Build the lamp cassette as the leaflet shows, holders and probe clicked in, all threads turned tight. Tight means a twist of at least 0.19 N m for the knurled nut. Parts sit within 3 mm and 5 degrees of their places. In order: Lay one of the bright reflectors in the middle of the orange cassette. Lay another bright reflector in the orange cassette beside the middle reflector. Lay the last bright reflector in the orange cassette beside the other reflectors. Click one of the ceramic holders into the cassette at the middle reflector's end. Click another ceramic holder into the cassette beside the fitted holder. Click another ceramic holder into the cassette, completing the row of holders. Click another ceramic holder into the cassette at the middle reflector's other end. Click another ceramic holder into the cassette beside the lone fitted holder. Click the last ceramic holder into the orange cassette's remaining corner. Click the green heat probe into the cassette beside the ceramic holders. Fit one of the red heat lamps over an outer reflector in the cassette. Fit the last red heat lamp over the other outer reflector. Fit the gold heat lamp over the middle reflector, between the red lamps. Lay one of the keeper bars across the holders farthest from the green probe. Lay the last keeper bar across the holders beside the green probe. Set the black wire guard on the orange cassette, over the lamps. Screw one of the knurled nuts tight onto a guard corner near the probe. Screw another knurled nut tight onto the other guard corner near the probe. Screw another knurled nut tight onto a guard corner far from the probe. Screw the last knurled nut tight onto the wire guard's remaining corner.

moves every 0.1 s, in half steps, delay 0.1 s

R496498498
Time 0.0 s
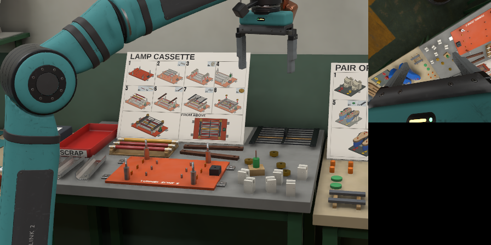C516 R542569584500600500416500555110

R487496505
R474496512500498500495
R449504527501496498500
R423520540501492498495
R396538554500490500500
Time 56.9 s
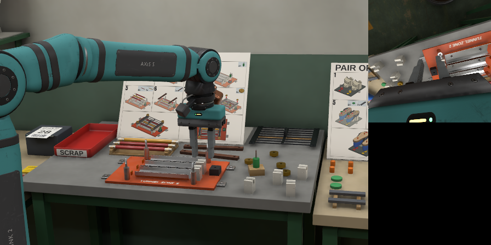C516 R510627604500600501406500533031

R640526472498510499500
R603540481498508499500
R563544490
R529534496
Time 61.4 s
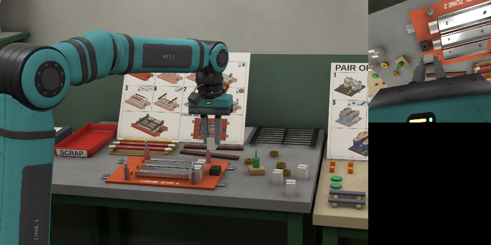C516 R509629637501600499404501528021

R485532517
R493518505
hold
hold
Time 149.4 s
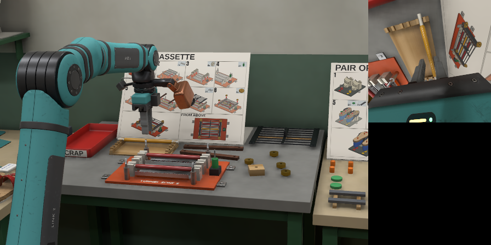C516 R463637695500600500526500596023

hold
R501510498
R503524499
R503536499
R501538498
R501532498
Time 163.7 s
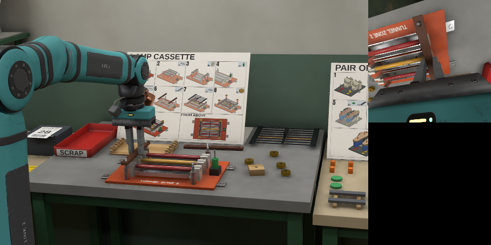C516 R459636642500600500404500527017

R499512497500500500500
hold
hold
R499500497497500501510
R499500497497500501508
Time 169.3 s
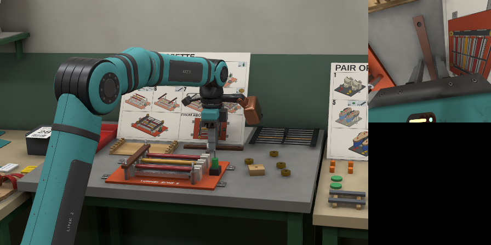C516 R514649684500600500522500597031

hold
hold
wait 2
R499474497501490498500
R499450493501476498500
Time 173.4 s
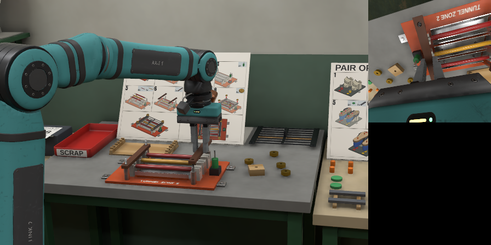C516 R504632630500600500404500527017

R498526499
R498528499
R498526499
hold
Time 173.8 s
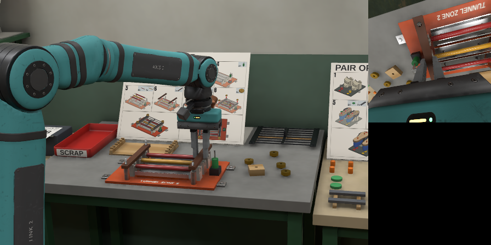C516 R504637630500600500404500527017

R498508499
hold
hold
R500500500500498500510
R501500498500498500508
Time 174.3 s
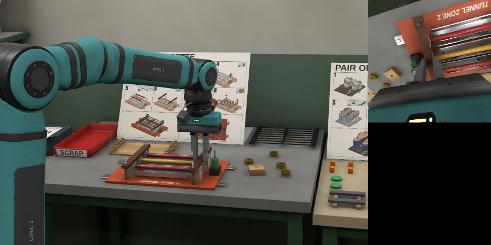C516 R504638630500600500404500527017

hold
hold
hold
hold
R499478502501500498500
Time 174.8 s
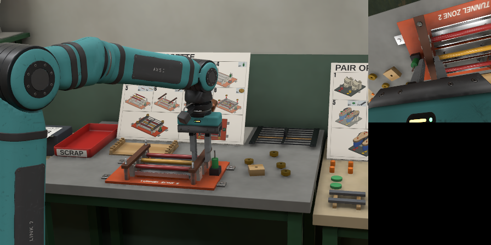C516 R504638630500600500403500526025

R502458505503500499500
R520440523508500497500
R541436544512500497500
R570448576515500496500
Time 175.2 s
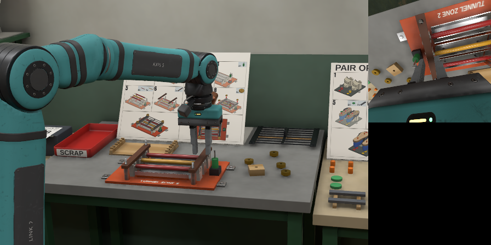C516 R506631633501600503403500526025

R593464601518500495500
R608480617521500494500
R614492622523500493500
R616496623523500493500
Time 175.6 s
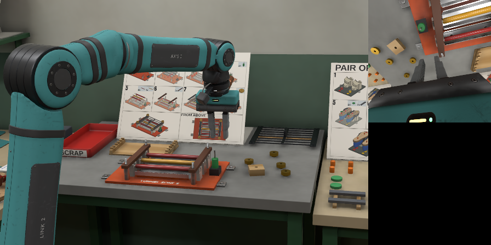C516 R522627649503599513403500526025

R615496625523500493500
R617496626523500493500
R616496628523500493497
R617496626524500492500
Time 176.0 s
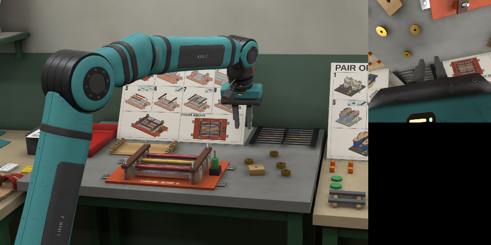C516 R538627667506597523403499526024

R617498626524500492500
R617498626524500492500
R613502624523500493500
R604512615521500493500
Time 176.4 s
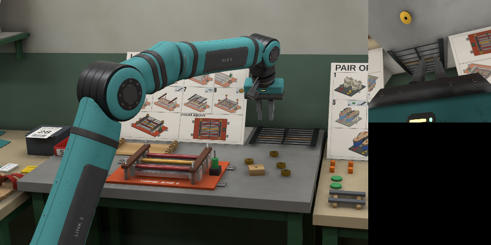C516 R559627689509593536403500526022

R590526599519500494500
R563536571516500494500
R537540543
R517530519508500497500
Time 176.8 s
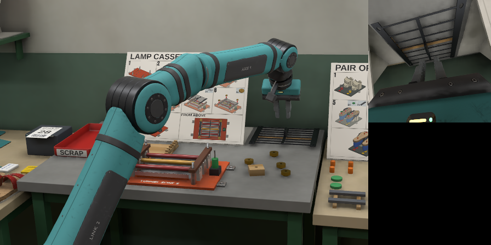C516 R570631701511589543403500526022

hold
hold
hold
hold
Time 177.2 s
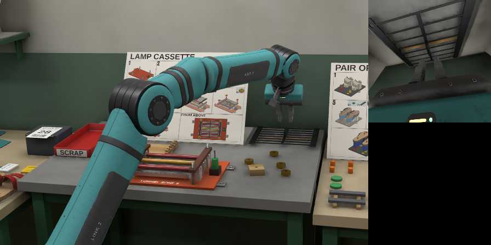C516 R572634703512588545403500526022

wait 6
R498514499500502500500
R497530501
R497544501
R496544500
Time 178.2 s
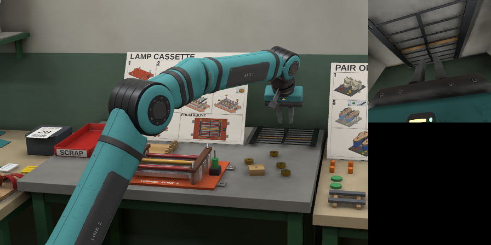C516 R572637703513588545404500527022

R496538498
R496526498
R498514499
R498506499
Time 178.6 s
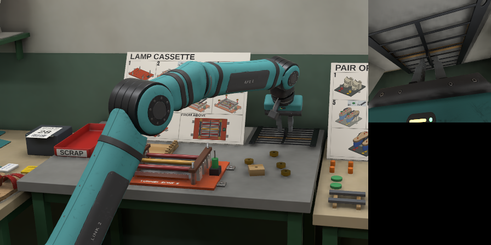C516 R572643703513588545404500527022

hold
R498498499500500500478
hold
hold
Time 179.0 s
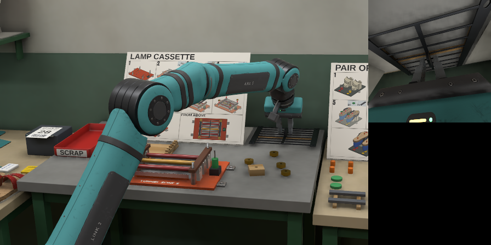C516 R572644703512588545404500527005

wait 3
R498474499
R497448496
R494414481
R486392460
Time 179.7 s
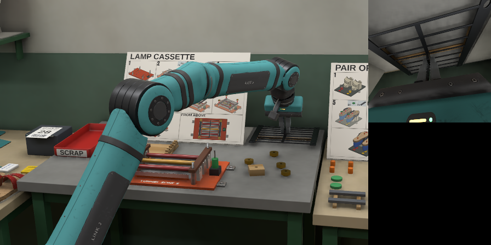C516 R572640703512588545404500527005

R475396419
R466418383
R457448350
R452472334
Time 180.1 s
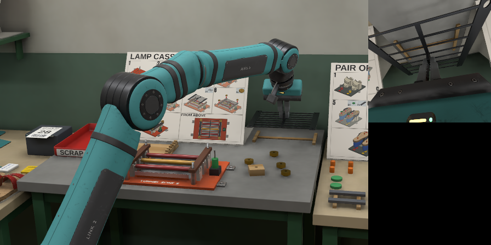C516 R569626691513588546404500527005

R448488328
R441494329
R423494338
R403490353
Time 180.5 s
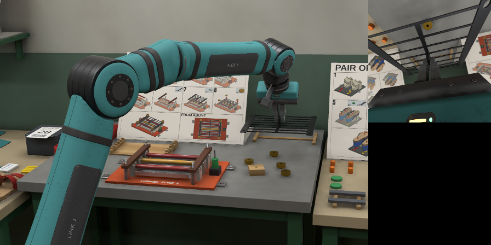C516 R562624668513588546404500527005

R374486379
R352482406
R333482437
R324480459
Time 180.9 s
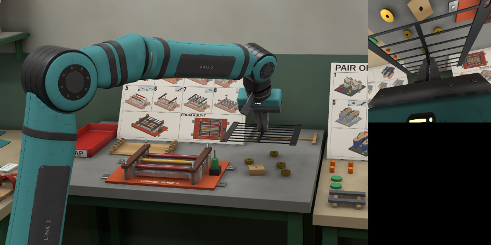C516 R545623647513588546404500527005

R321478471
R320478477
R319478479
R321480480
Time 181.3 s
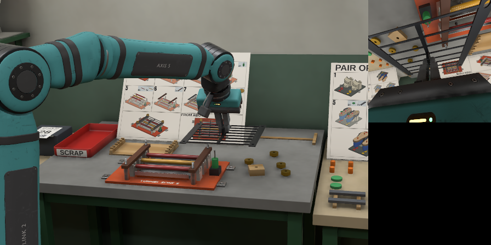C516 R517620641513588545404500527005

R330492480
R349506482
R389526486
R431536491
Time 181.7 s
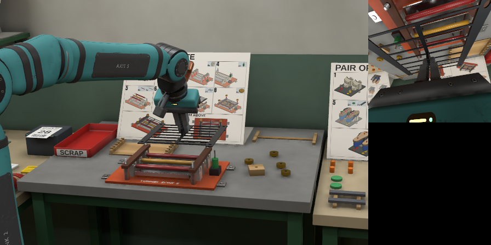C516 R488620638513588545404501527005

R466530497
hold
hold
hold
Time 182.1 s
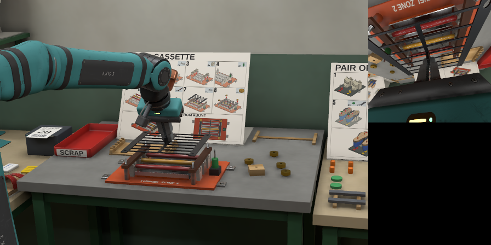C516 R482625637513588545404500527005

R499496497
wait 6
R500508500
R501518498
R501522498
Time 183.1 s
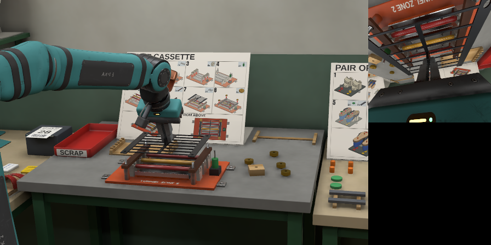C516 R482626637513588545404500527005

R499518497
R499512497
R498510499
R498510499
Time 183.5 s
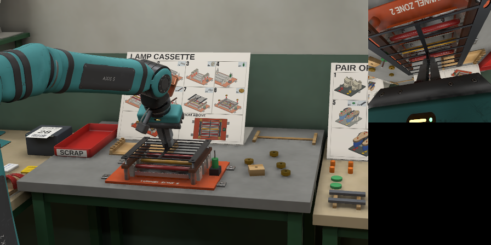C516 R482629637512588545404500527005

R498514499
R499518497
R499520497
R499514497
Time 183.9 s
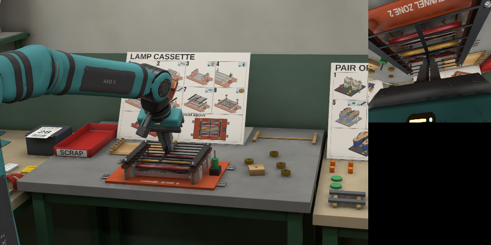C516 R482632637512588545404500527005

hold
R499500497
hold
hold
hold
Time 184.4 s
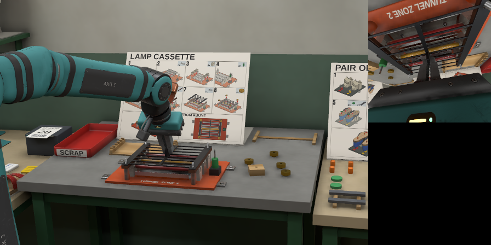C516 R482633637512588545404500527005

R498500499500500500512
hold
hold
hold
hold
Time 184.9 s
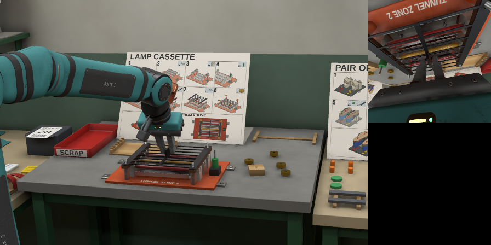C516 R482634637512588545404500527017

hold
R501474498
R501450498498492499503
R509416500493468501500
R522398504484440501503
R554404513479418501500
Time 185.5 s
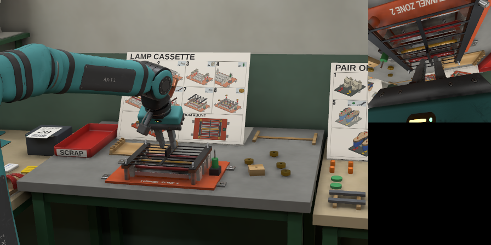C516 R482626637509589544402501519024

R586424520476406499503
R613456524475400497500
R629482527477398493503
R638498527478398491500
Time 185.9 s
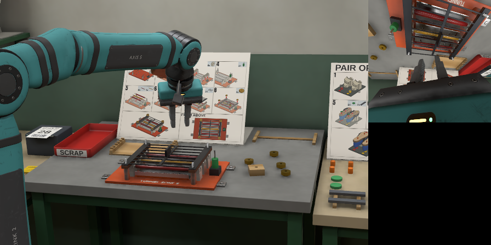C516 R495614640491594532405501469030

R641506526479400488503
R643512527481400484500
R643520527483400481503
R634542525485398480500
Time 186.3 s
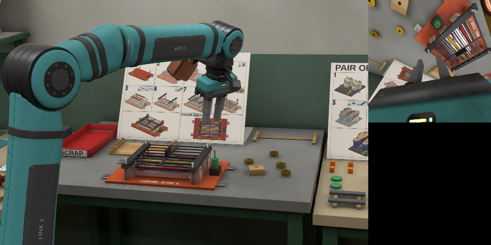C516 R515615644484597517430501429033

R618570522487400476500
R588598516492402476500
R556614509494406475500
R527606504496424480500
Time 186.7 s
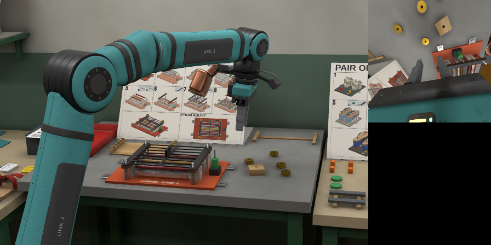C516 R535626648492600502484501401036

R511584501499444484503
R503552499500468491500
R501526498500484496500
hold
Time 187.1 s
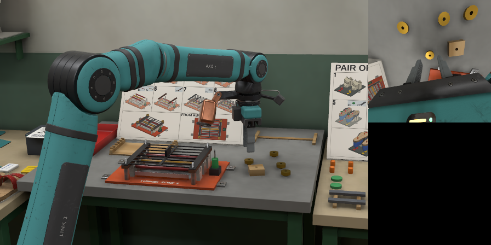C516 R538639649500600500514500401039

hold
hold
hold
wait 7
R496512498
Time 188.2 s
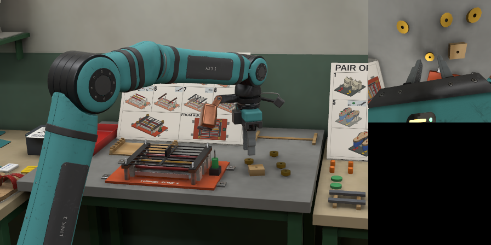C516 R538640649500600500516500401039

R496526498
R496536498
R498536499
R498530499
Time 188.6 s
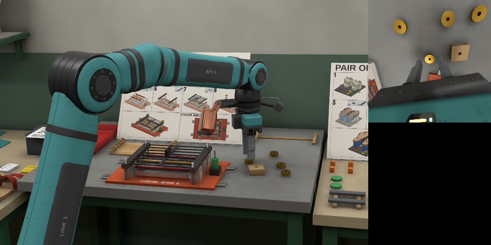C516 R538644648500600500516500401039

R498522499
R498512499
hold
hold
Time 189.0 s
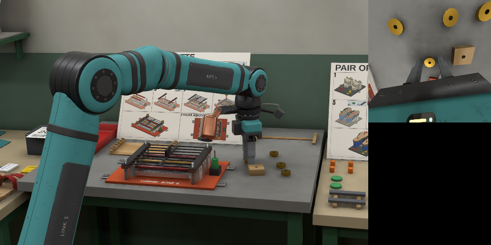C516 R538648648500600500516500401039

R498498499500500500461
hold
hold
hold
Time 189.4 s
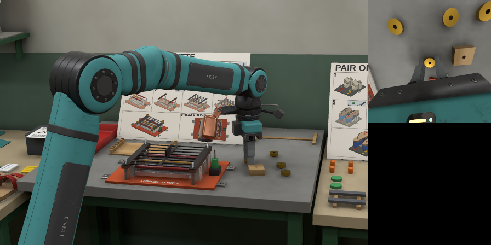C516 R538648648500600500516500401024

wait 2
R496476498501494498500
R494452499501486498500
R476418499500472500500
R453396500500458500500
R415394501500444500500
